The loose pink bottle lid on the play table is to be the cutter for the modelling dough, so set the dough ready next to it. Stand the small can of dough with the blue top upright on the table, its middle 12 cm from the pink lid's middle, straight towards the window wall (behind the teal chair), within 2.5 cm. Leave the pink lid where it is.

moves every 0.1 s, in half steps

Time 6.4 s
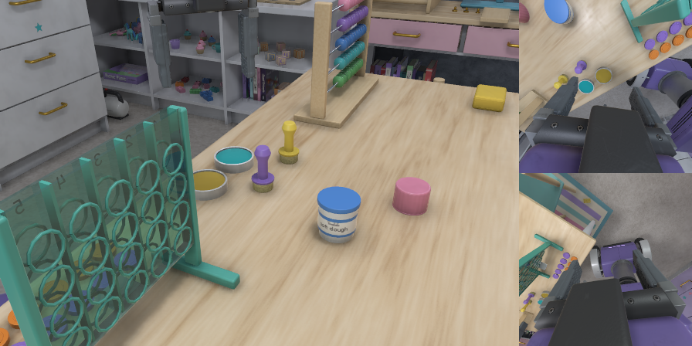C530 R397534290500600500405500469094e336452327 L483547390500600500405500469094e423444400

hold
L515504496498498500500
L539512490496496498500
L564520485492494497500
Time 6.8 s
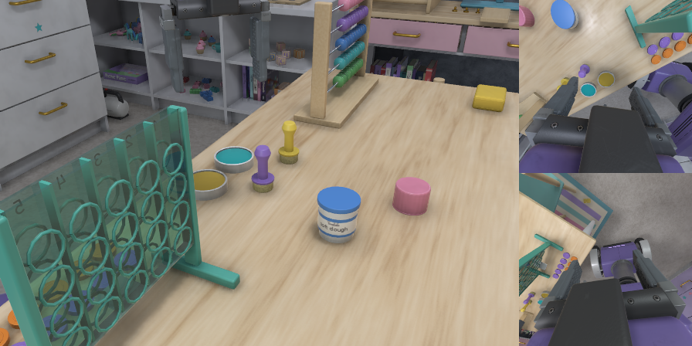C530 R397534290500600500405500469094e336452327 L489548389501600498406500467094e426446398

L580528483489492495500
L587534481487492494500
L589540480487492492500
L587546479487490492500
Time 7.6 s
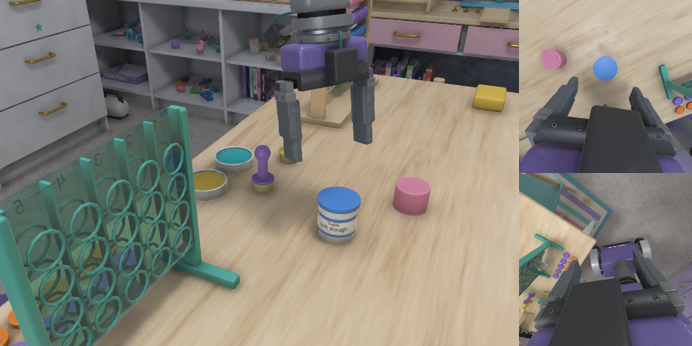C530 R397534290500600500405500469094e336452327 L521567381509598481410499456094e454468391

L528556483492494495500
L513536489494496495500
L505516494
hold
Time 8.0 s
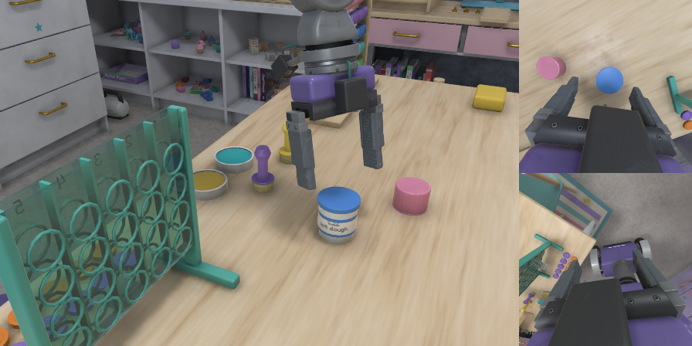C530 R397534290500600500405500469094e336452327 L525576379512597477412500453094e458474391

hold
L498504498
L497522492
L496542483
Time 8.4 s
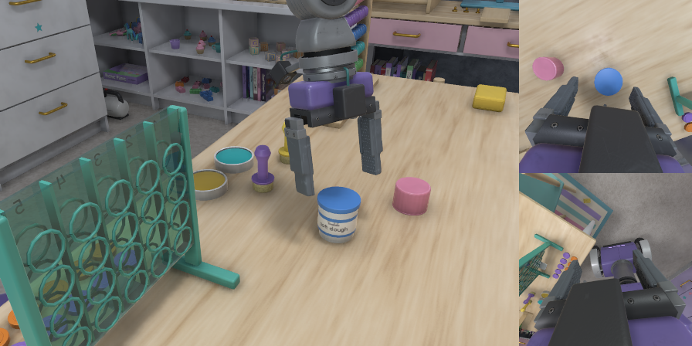C530 R397534290500600500405500469094e336452327 L524579378513597477412500453094e459475391

L500556482
L502560482500500500487
L504552486
L503538490
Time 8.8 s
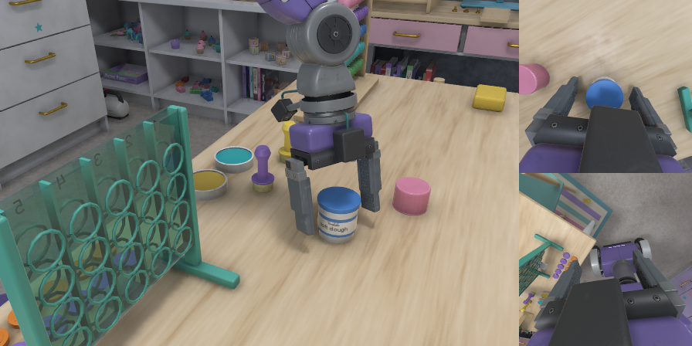C530 R397534290500600500405500469094e336452327 L525591374512597477412500453094e463482389

L502518496
L502506498
hold
L500500500500500500471
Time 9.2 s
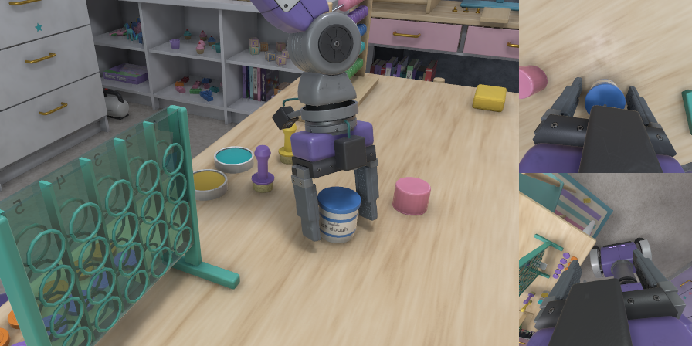C530 R397534290500600500405500469094e336452327 L525592374512597477412500453074e464484389

hold
hold
hold
L500496500500500500493
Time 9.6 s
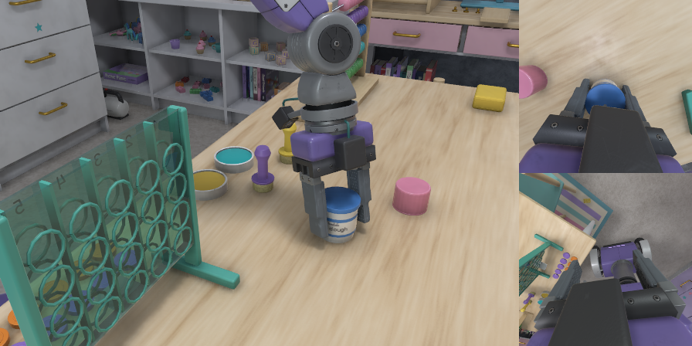C530 R397534290500600500405500469094e336452327 L525592374512597477412500453056e464484389

L500476498
L502452496
L509440495
L513444493
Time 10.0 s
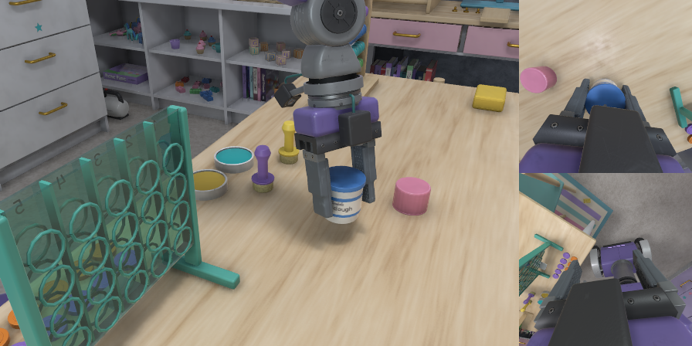C530 R397534290500600500405500469094e336452327 L526584373513596477412500453056e461479388

L509466493
hold
hold
hold
hold
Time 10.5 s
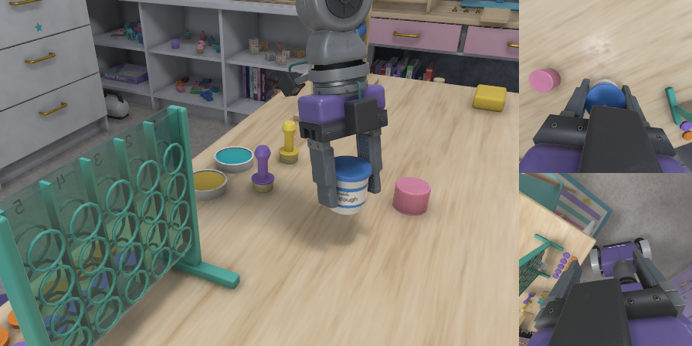C530 R397534290500600500405500469094e336452327 L527580372513596477412500453056e460477388

L522496484500500500507
L544494469
L557510458
L557528456
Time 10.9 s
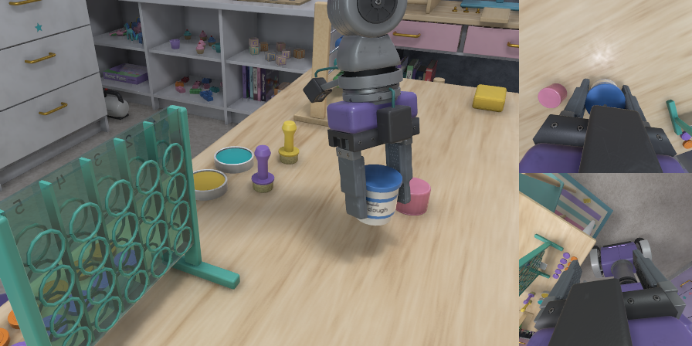C530 R397534290500600500405500469094e336452327 L536581365512597477412500453056e464485384

L542546468500500500500
L522554482
L509546493
L504532498
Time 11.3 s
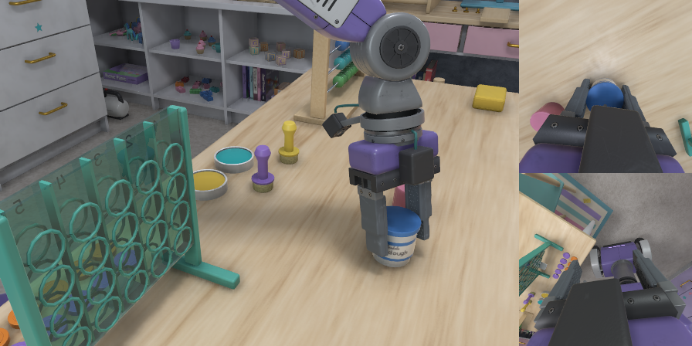C530 R397534290500600500405500469094e336452327 L541591362512597477412500453055e468498381

L502518500
L500508500500500500507
L500500500
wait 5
L500500500500500500539
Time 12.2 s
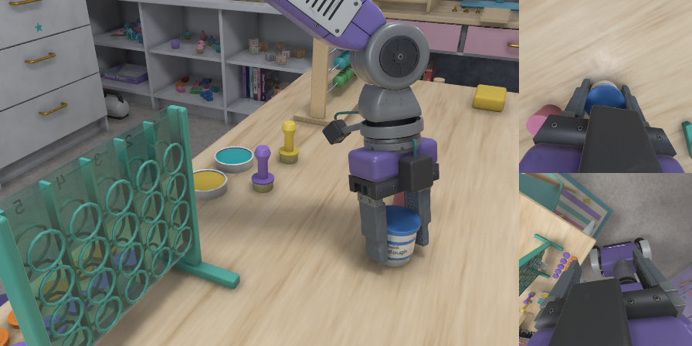C530 R397534290500600500405500469094e336452327 L541592362512597477412500453055e469500381

hold
hold
hold
hold
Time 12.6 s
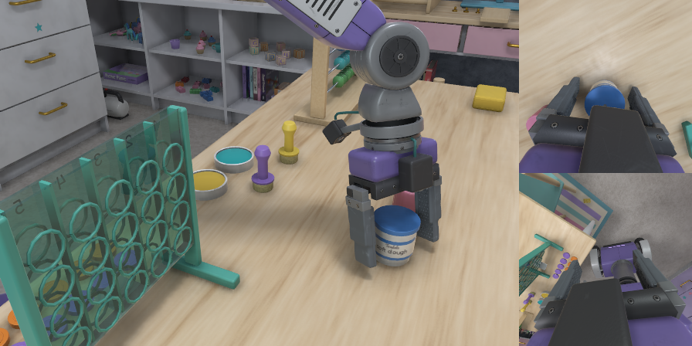C530 R397534290500600500405500469094e336452327 L541592362512597477412500453093e469500381

hold
L500490502
L498470504
L495450506
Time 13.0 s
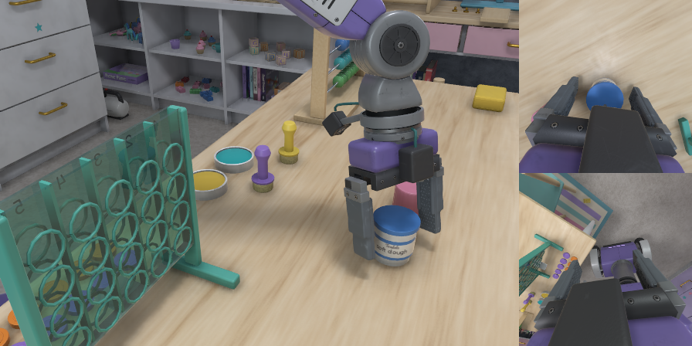C530 R397534290500600500405500469094e336452327 L541588362512597477412500453094e468497382

L495434509
L495426511
L495424511
L493430509
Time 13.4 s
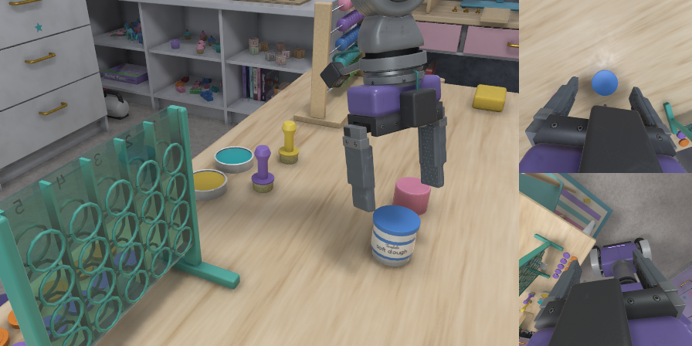C530 R397534290500600500405500469094e336452327 L540574364512597477412500453094e465487383

L495440508
L497458506
hold
hold
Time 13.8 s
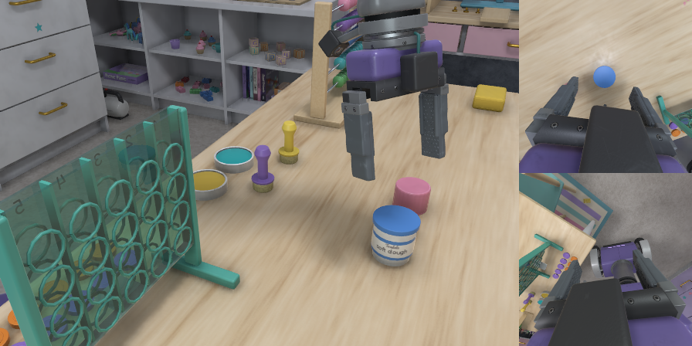C530 R397534290500600500405500469094e336452327 L539565366512597477412500453094e462481384

hold
L500500500
hold
hold
